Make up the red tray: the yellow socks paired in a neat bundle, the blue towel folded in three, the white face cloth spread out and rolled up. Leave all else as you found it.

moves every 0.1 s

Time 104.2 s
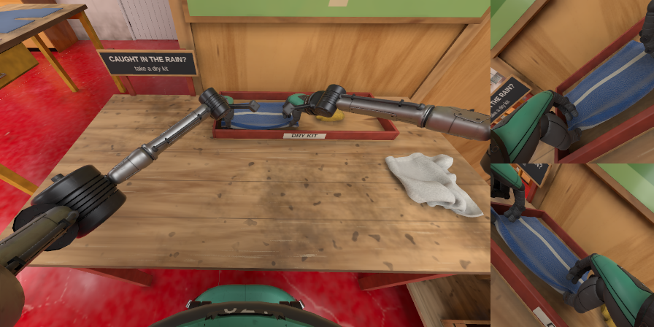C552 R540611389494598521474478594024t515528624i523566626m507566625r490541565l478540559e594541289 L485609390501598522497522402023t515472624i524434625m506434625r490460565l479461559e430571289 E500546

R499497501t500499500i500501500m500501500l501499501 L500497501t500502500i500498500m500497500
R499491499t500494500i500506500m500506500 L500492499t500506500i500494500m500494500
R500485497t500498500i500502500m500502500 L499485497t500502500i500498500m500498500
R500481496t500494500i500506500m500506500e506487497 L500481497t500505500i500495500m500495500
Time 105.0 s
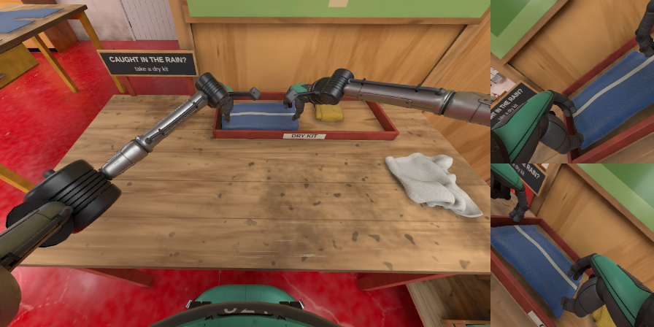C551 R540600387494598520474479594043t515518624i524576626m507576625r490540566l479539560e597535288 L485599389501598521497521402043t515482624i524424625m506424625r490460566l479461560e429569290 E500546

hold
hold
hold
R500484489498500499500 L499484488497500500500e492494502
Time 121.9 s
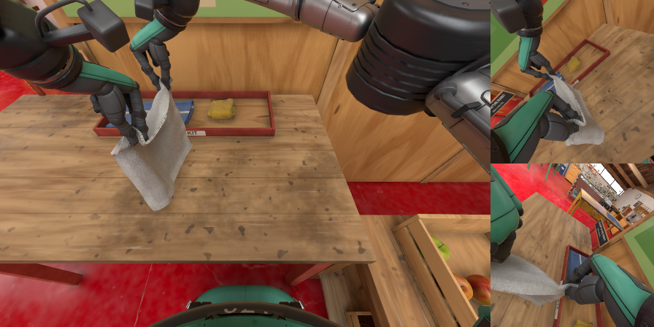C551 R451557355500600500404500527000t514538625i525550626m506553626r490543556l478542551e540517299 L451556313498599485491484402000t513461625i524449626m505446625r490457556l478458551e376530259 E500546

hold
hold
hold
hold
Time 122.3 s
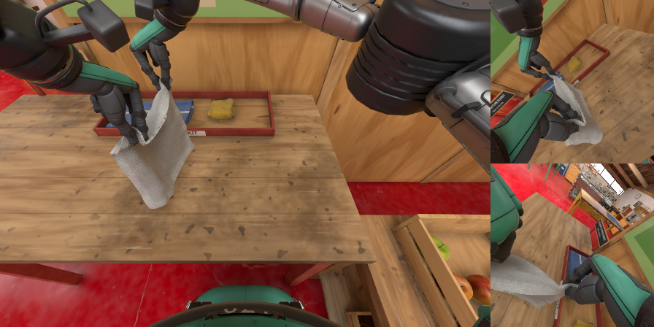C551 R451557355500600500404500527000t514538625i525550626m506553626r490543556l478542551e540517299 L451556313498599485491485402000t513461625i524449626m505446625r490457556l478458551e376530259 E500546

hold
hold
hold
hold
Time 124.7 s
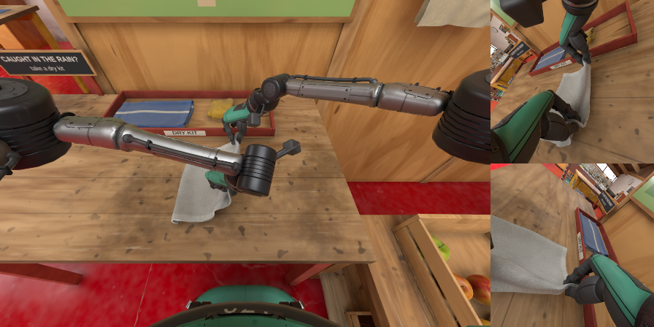C551 R494606357500600500408500539000t514538625i525550626m506553626r490543556l478542551e578535297 L494605314500600499560499420000t512460625i524449626m505445625r490457556l478458551e424539300 E500546

R538521501500504500500 L538521500502491500500e550504510
R538516500500504500500 L538516499501493500500
R537513500500505500500 L537512499500495500500
R537509500500505499500e522499488 L537509500501496500500
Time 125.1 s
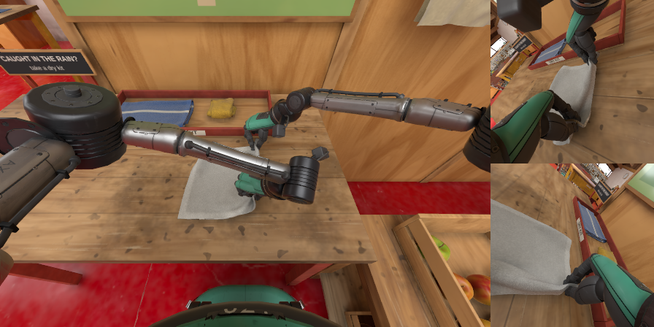C551 R510613357500600500410500544000t514538625i525549626m506553626r490543556l478542551e588538293 L509611314500600500568500426000t512460625i524449626m505445625r490457556l478458551e443542302 E500546

R534508500500505500500t507546473i492479489e520498489 L534508500501496500500t509456474m499520488
R522504500500503500500t505533484i496489495m499487492r500499502l500499501 L522505499500497499500t507469484i496512494m500512493r500501502l500501501
R509503499t503506496i499507500m500505498r500496504l500499503 Lt504496496i499494499m500496498r500501504l501501502
Rt501485499i499518500m499518499r500498508l501497506 Lt503516500i500483500m500484500r500503507l501502507
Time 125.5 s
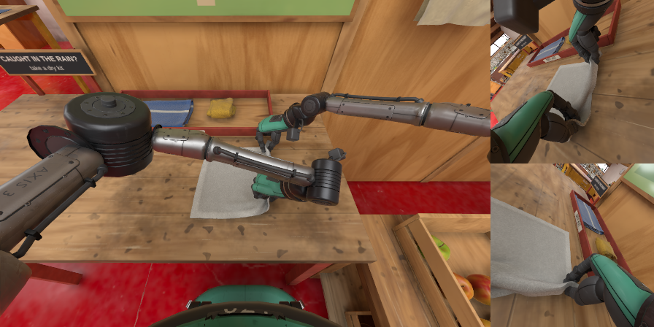C551 R517615356500600500412500548001t515539624i525554626m508556625r490540559l478540553e594538289 L517613314500600500570500429002t513461623i524445625m506442624r490458559l478459553e453545301 E500546

Rt500481499i499520500m498519500r500499507l501498507 Lt503520500i500481500m500483501r500502508l500502505
Rt500480500i498520498m498517500 Lt502521501i499482500m500485501r500501505l500501503
Rt500492500i499509499m499506500r500500502 Lt500508500i499492499m500495500r500500502l500500502
Rt500499500i500502500m500500501r500500501 Lt500501500i500498500m499500500r500500501
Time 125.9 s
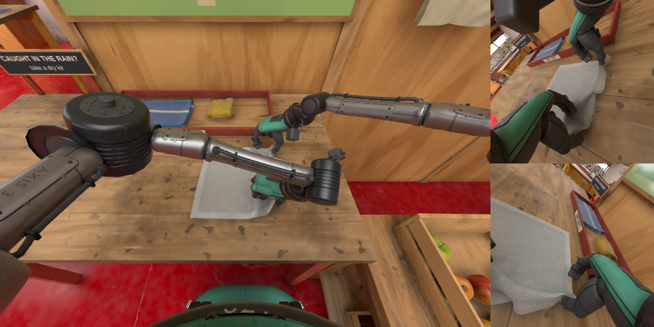C551 R517615356500600500412500548040t515520624i523575625m506574625r490540565l479539559e594538289 L517613314500600500570500429039t515480624i523427625m506426625r490460565l478461558e453545301 E500546

R499497500m501498501r500500501 L500497500500501500500m500502500r500500501
R499482500500502500500 L499483501500508500500l500500501
R500468500500504500500t500500501 L496468502500515500500e485476505
R500468499500508500500t500499500 L485467505500519500500m500499500e471471505
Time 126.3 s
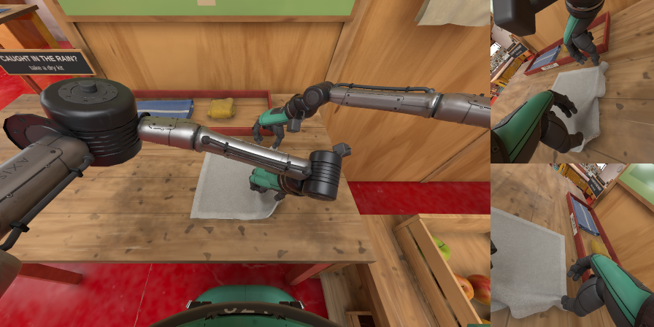C551 R517606357500600500414500551037t515521625i524573625m507573626r490540566l479539559e595534289 L516605314500600500559500419037t515479624i524427626m506427625r490460566l478461559e450540302 E500546

R500479497500511500500i500501500m500501499 L473477508500520500500t500501500i500499500m500498500l501500501
R500489496500514501500t500499500 L462487512500520500500
R500494497500516501500t500498500i500502500m500502500 L457492514500519500500t500502500i500498500m500498500
R501497497500517500500 L454494515500519500500e439482486
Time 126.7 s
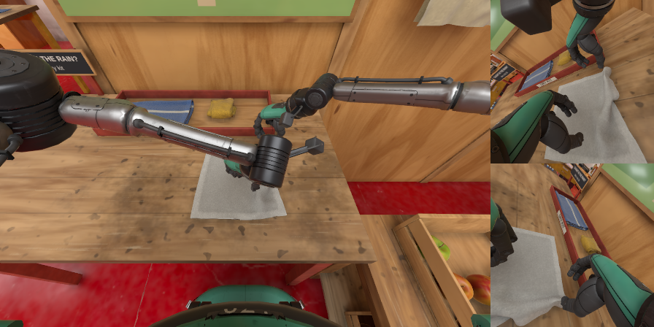C551 R518602355500600500427499568040t515519624i524574625m507574625r490540566l479539559e598528287 L500600320500600500534500406040t515480624i524426626m506425625r490460566l479461560e429532301 E500546

R501497497499517500500t500498500i500502500m500502500 L454494515500519500500t500502500i500498500m500498500e440482480
R501497496499517500500 L455494516500519500500t500502500m500499500
R502498496499517500500t500498500m500502500 L456496518500519500500t500502500i500498500m500499500
R503499496500517500500i500501500e501496499 L458498523500518500500
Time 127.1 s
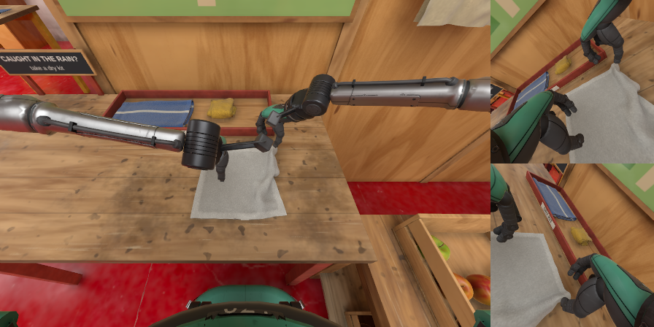C551 R519601354500600500445500584044t515517624i524576625m507576625r490540566l479539559e598525287 L482598327500600500508500400044t515482624i524424626m506424625r490460566l479461560e404526292 E500546

R505500496500517500500e501497499 L460501528500516500500
R507502495500517500500e501500499 L463503535500515500500
R508503495499518500500 L466506540500514500500
R509504495500518500500 L469508545500513500500
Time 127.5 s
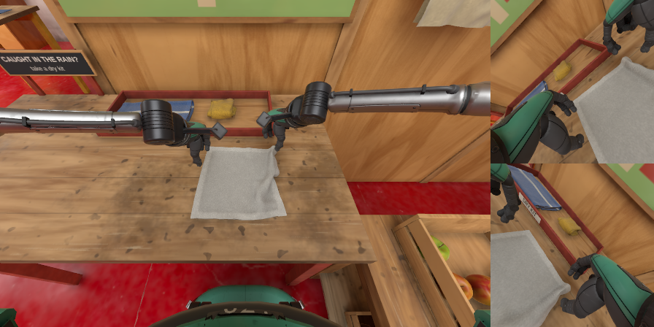C551 R521602353500600500468500595045t515517624i524577625m507577625r490540566l479539559e599525287 L467600342500600500486500401044t515483624i524423626m506424625r490460566l479461560e391526281 E500546

R509505496500517500500 L471510544500511500500e496501496
R506503498500511500500 L482506529501507500500
R503501499 L493501511
hold
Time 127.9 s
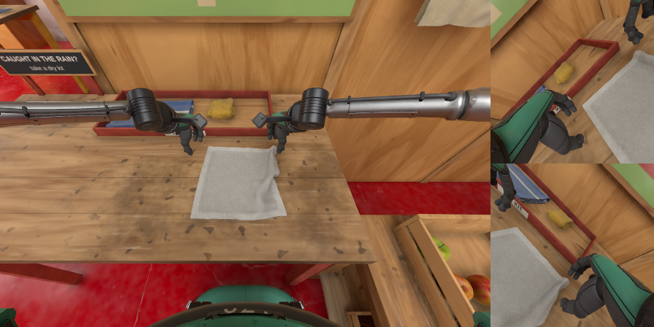C551 R524603352500600500480500598045t515517624i524577625m507577625r490540566l479539559e599527286 L461602352500600500478500402044t515483624i524423626m506424625r490460566l479461560e390526280 E500546

L501499499
hold
hold
L501500500
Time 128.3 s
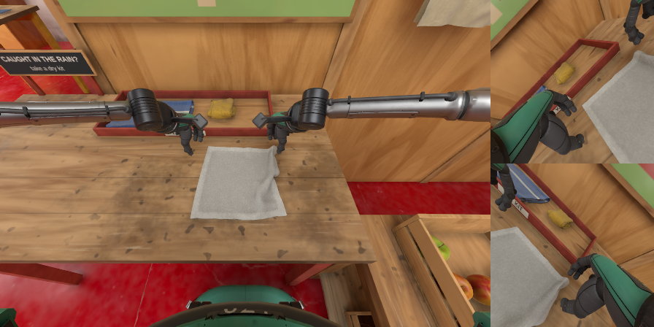C551 R524603352500600500480500598045t515517624i524577625m507577625r490540566l479539559e599527286 L461602352500600500478500402044t515483624i524423626m506424625r490460566l479461560e390526280 E500546

R500500500 L502500500
hold
hold
hold
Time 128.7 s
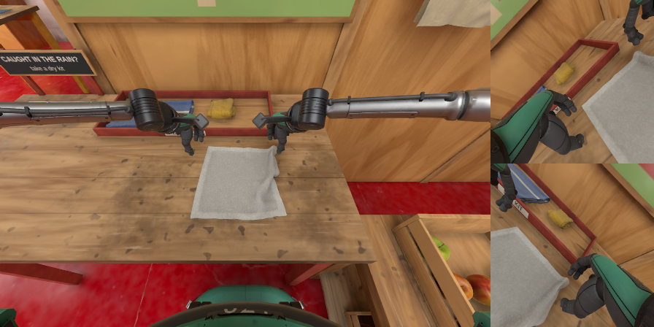C551 R524603352500600500480500598045t515517624i524577625m507577625r490540566l479539559e599527286 L461602353500600500478500402044t515483624i524423626m506424625r490460566l479461560e390526280 E500546

R490509501500499500500 L510509487
R480518503500498500500 L519519475
R476523504499498500500 L522524471
R479521504500498500500e481509512 L518521476
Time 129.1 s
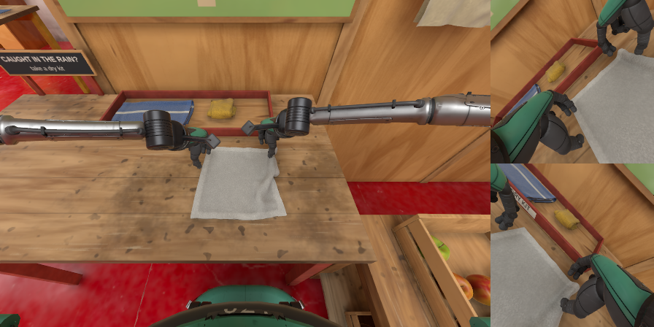C551 R516611353500600499478501597045t515517624i524577625m507577625r490540566l479539559e594530290 L468609344500600500478500402044t515483624i524423626m506423625r490460566l479461560e392530281 E500546

R486520502e485508509 L513520483
R492519501 L508519489e505507505
R497518500 L504517495
R498515500 L500515499
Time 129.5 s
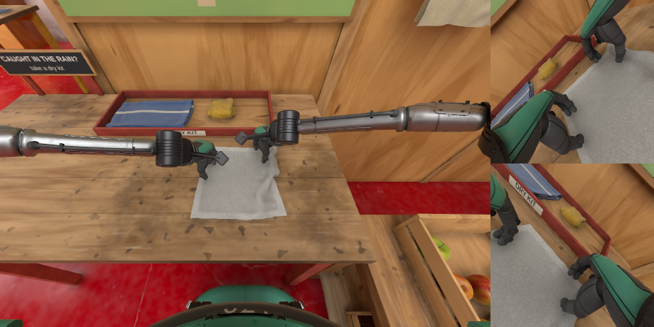C551 R513618353500600500477500597045t515517624i524577625m507577625r490540566l479539559e589534293 L471616340500600500478500402044t515483624i524423626m506423625r490460566l479461560e394533284 E500546

R494510499 L493510499
R487503500 L487504499
R482501500 L482503499499500500500
R482501500 L480502500
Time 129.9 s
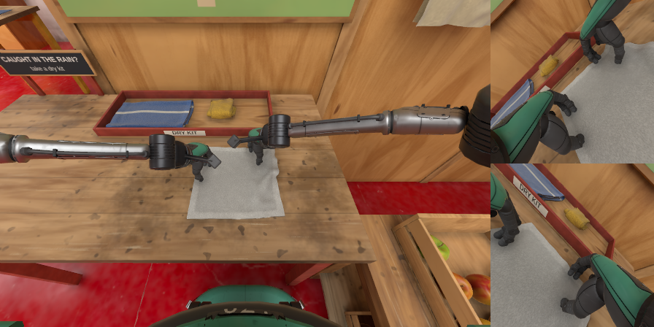C551 R508620354500600500477500597045t514517624i524576625m507577625r490540566l479539559e585536295 L466618340500600501478501403044t516483624i524423626m506424625r490460566l479461560e391534282 E500546

R483501500 L480502500
R484498500t501501500 L482500500m500499500
R491484500m499500500e496491502 L488486502t499501500e492490492
R501470500e507481498 L493472505i499500499e494484494
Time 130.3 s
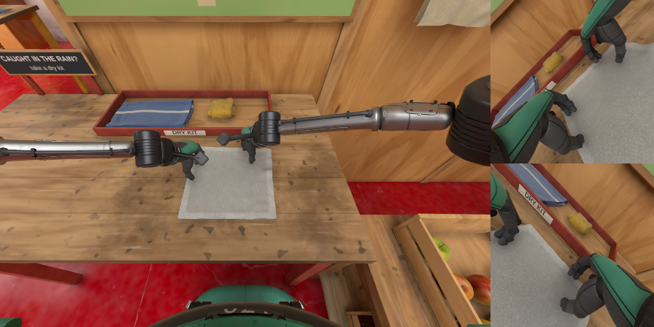C551 R503616353500600500477500597044t515517624i524577625m506577625r490540566l479539559e581536296 L461614340500600500478500402045t515483624i524423626m506423625r490460566l479461560e388532277 E500546

R518467499500501500500e519479492 L496467514t499500500e497483498
R530474496500502500500 L495473521500500500500e501488501
R538479495500502500500m501500500 L493478527e504490504
R537482496500502500500 L493482528i501500501e506492506
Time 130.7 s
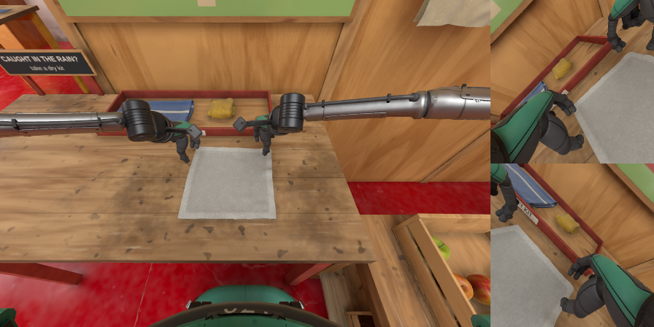C551 R515605352500600501479499598044t515517624i524577625m506577625r490540566l479539559e591529292 L458604349500600500478500402045t515483624i523423625m506423625r490460566l479461560e387527277 E500546

R524489498 L495488519
R509496499
R500500499499500500500 L499500500
hold
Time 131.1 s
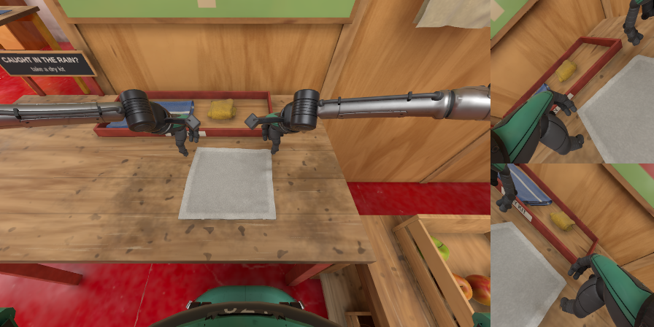C551 R520604352500600500480500598044t515517624i524577625m507577625r490540566l479539559e596527288 L457602353500600500478500402045t515483624i524423626m506423625r490460566l479461560e389526278 E500546

hold
R494515503500504500500 L510515507500501500500
R489529505500508500500 L518529513500502500500
R488535505500508500500 L518535514500502500500
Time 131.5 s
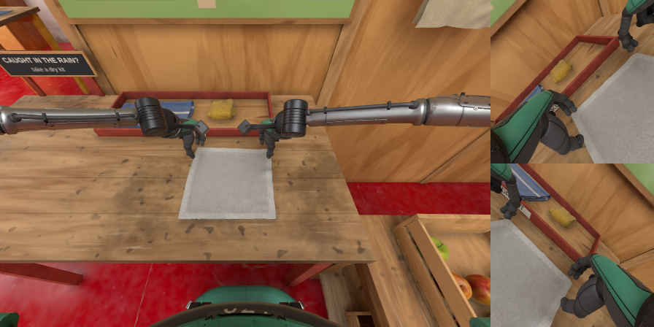C551 R517611353500600500487500599044t515517624i524577625m507577625r490540566l479539559e592530291 L462610356500600500476500403045t515483624i524423626m506423625r490460566l479461560e392529282 E500546

R492530505500505500500 L513529511500502500500
R496524502 L507523505e511509510
R499518500500501500500e494508503 L503518501e506506506
R500510499 L500510499
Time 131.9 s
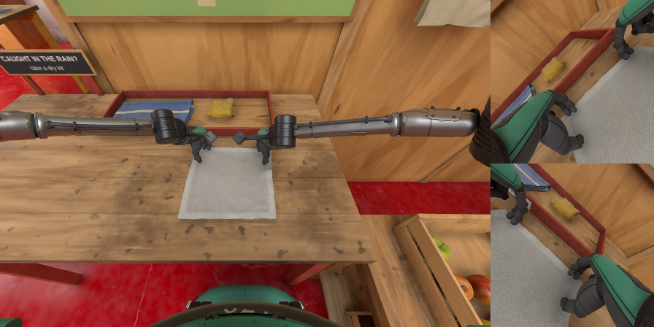C551 R515620354500600500490500600044t515517624i524576625m507576625r490540566l479539559e588536293 L465618358500600500475500403045t514483624i524424625m506424625r490460566l479461560e397532287 E500546

Rt500499500 Lt501500500
Li500499500m500500501
Rt500502500i500497500m500497500 L500505499t501498500i500503500m500502501
Rt500505500i500495500m500495500 Lt501495500i500505500m500504500
